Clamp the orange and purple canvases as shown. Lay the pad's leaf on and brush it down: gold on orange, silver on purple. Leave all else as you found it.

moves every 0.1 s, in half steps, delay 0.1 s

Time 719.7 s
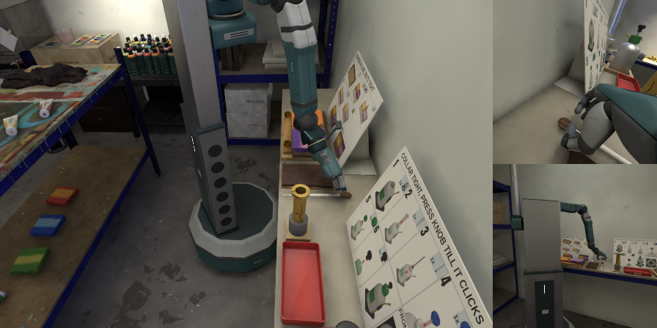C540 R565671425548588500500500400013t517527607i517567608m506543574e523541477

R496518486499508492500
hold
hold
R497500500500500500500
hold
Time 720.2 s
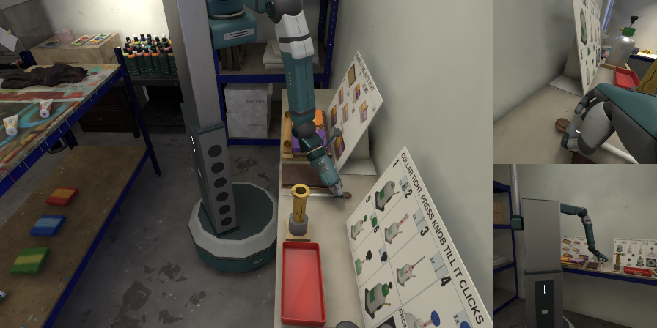C540 R565674422553585497495500400013t517527607i517567608m506543574e521548476

R500500500
R500508500
R500520500
R500530500
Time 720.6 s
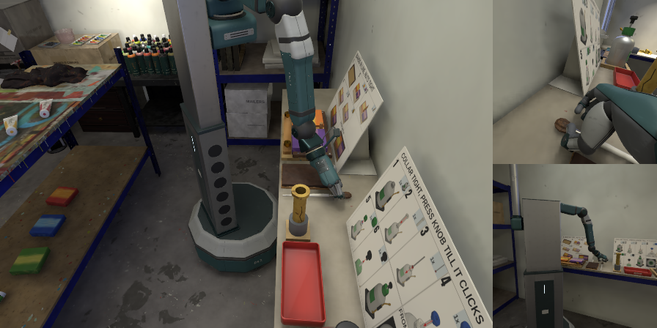C540 R565675422553585497495500400013t517527607i517567608m506543574e521548476

R501530498
R500522497
R498514493500500503500
R497508487
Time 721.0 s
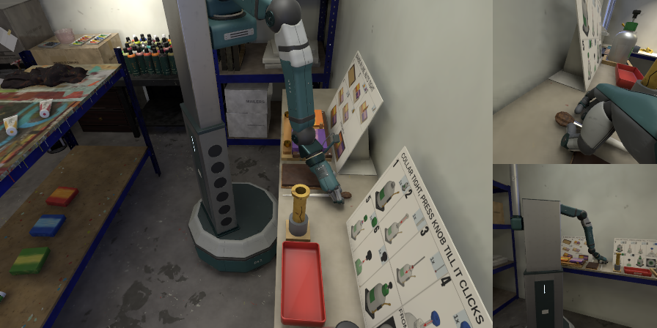C540 R565681422552585497495500400013t517527607i517567608m506543574e521554477

R496506483500500503500
R494502482500500503500
R495500481500500503500
R497498485
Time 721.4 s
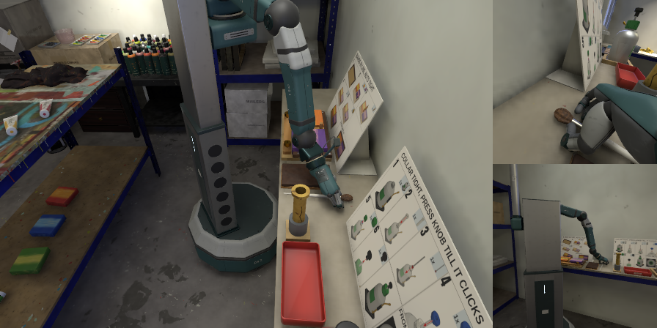C540 R564682419551586498495501400013t518527607i517567608m506543574e520556476

R498500493499500502500
hold
hold
hold
R499498504499504494500
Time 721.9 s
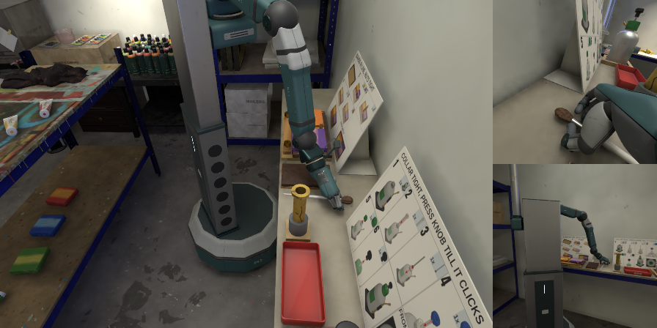C540 R564682417550587498495500400013t517527607i517567608m506543574e519556476

R495498509499508489500
R490500512501508490500
R487502510499506494500
R486504507
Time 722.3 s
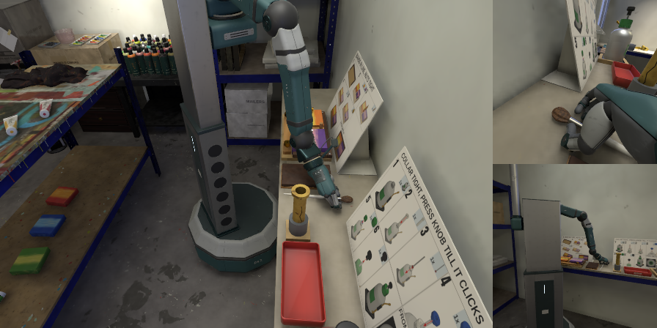C540 R562682419554584495490500400013t517527607i517567608m506543574e519556476

R488508505
R493506502500500503500
hold
R499502502t499499500
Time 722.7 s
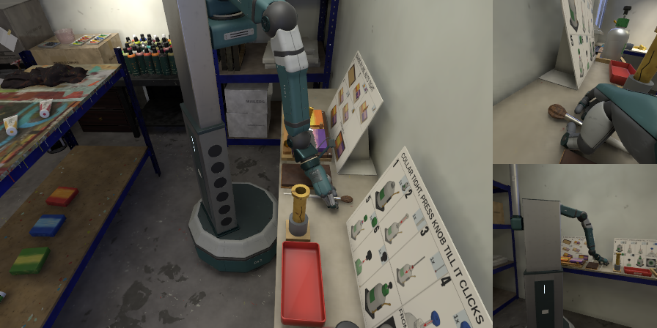C540 R561682419554584494490500401012t518528606i517567608m506543574e518557475

R499502502500500500500
Rt499504500i500495500
Rt500504500
hold
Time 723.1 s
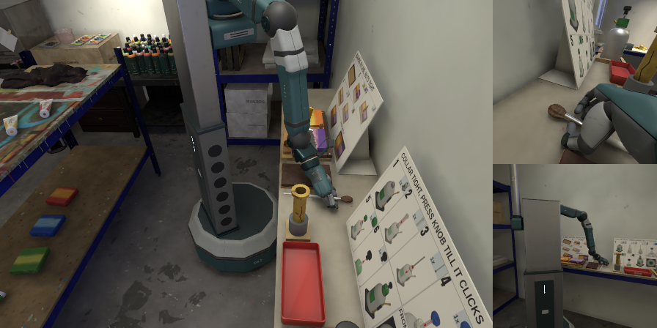C540 R560682419554584494489500401010t518529606i518565608m506543574e518557475

Rt500503500i501495500
Rt500497500i501495500
Rt499497500i500495500
Ri500495500
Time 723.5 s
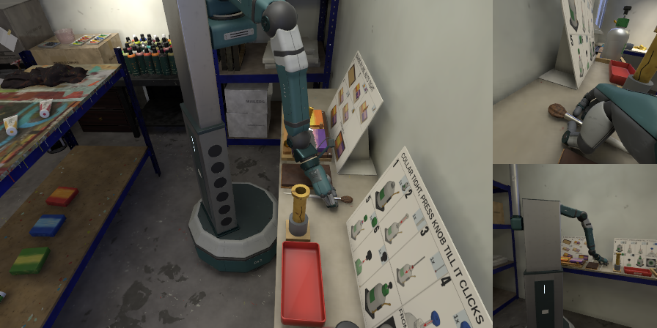C540 R560682419554584494489500401006t518530606i519559608m506543574e518557475

R500500500i500495500
Ri501495500
Ri500499500
Rt500503499i500498498m500500499
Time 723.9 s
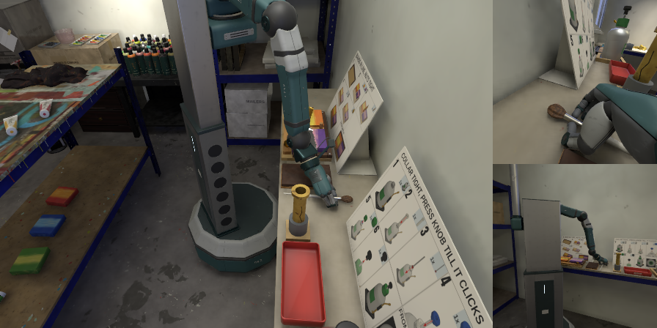C540 R560682419554584494489500401005t518529606i519553608m506543574e518557475

Rm500500497
hold
Ri500498500m500500497
Rt500502499i500498499m500500497
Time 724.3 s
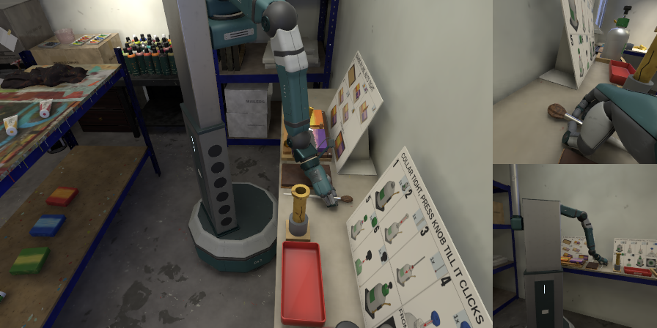C540 R560683419554584494490500401003t518531606i519554607m506544572e518557475

Rt500501500i500498500m500500497
hold
Ri500498499
hold
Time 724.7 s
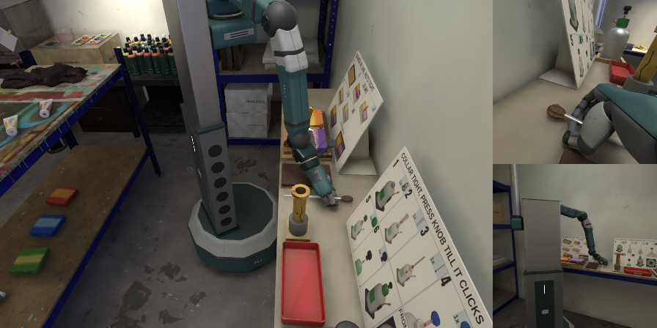C540 R560682419554584494489500401002t518531606i519554608m507544568e518557475

hold
R500494500
R500484500
R500472500
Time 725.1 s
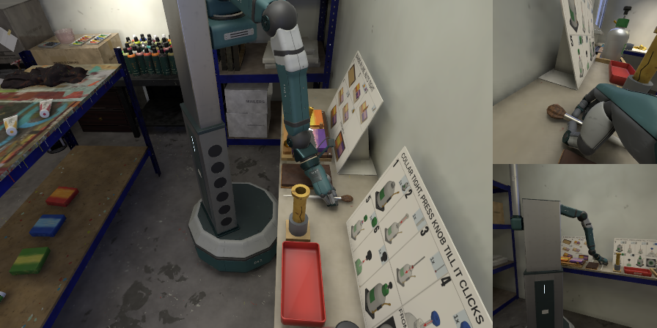C540 R560682419554584494489500401002t518531606i519554608m507544568e518556475

R500464500
R502456501
R502452501
R502456501
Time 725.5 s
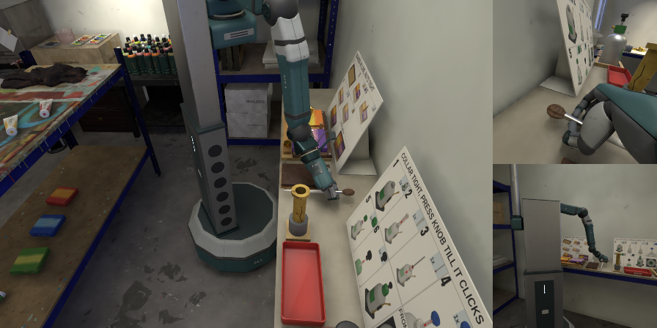C540 R560674419554584494489500401002t518531606i519554608m507544568e519549474

R500464500
R500480500
hold
R502500501
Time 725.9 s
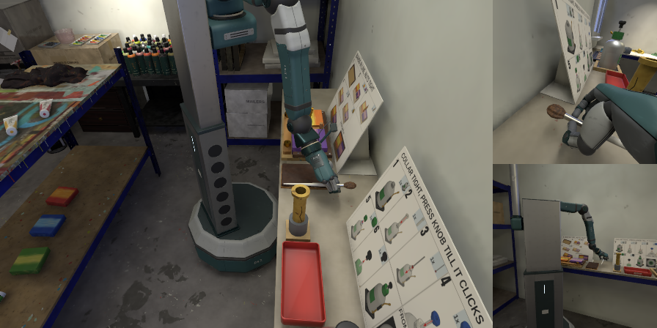C540 R560668419554584494489500401002t518531606i519554608m507544568e519541474

hold
R500498503
R499490517499494504500
R497480534498488512500
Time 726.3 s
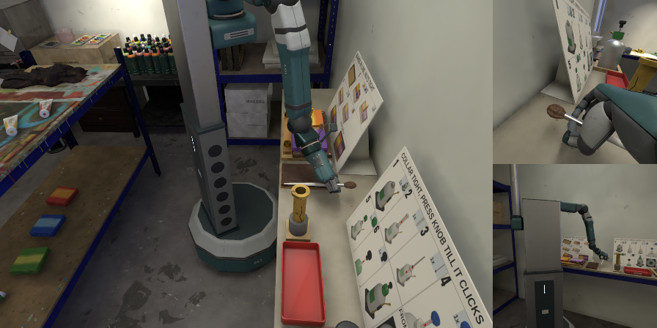C540 R560667420554584495490500401002t518531606i519554608m507544568e519541474

R495468553497480516500
R495462569496476520500
R495458574496472523500
R496458577496470523500
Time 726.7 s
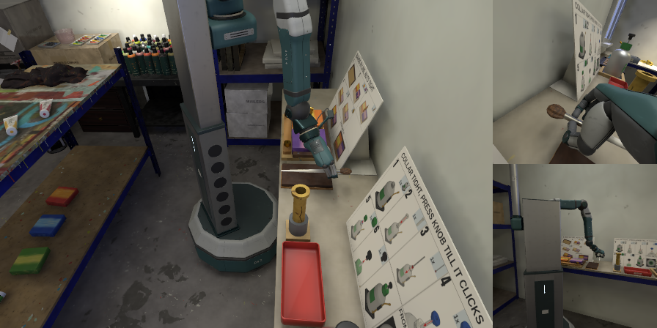C540 R559661431544590499505497400002t518531606i519554608m507544568e521532476

R496460577498470522500t500501499i501497498m500500499
R496466577496470520500t500502499m500501498
R494474576496470520500m500500497
R493482575496468520500t500502499i501496498m500500497
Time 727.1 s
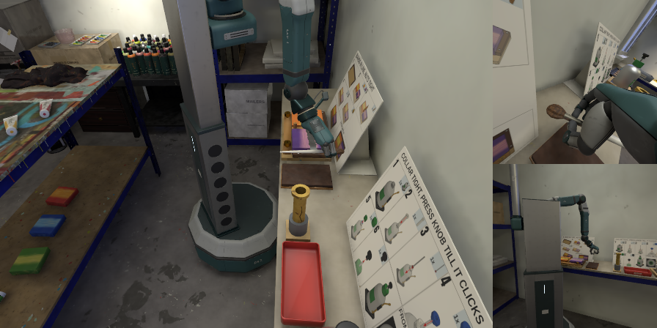C540 R556653447529596504526496404002t518532606i519554608m507544567e523519481

R491490573496468520500m500500497
R487498572496468520500i500496498m500501498
R485504571496468520500t500501499
R484510570497468519500t500500499i500497498
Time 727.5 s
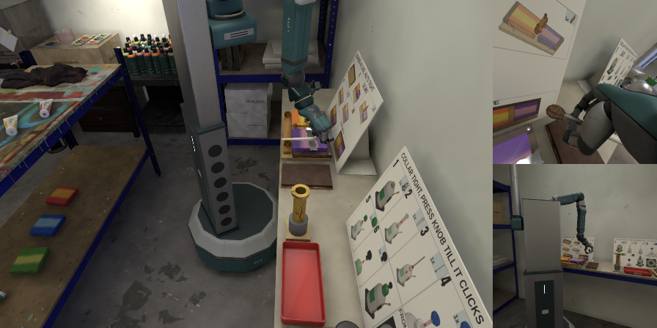C540 R553652462513599505547498412002t518532606i519554608m507545564e526513485

R484516570496468517500t500499500i501498499m500500502
R482518568496468517500m500499503
R481520567496468517500i500498499m500499503
R483518561496470515500t500502500i500497499
